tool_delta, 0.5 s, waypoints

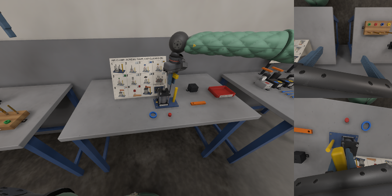R 147 308 508, 0 100 0, -89 0 -46, 17. L -599 60 466, 0 100 0, -99 0 10, 110. Base. Camera 507, 0 65 76, 100 0 0

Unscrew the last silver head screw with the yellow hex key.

R500501497499499621483 L501500500500500500500 B500500500
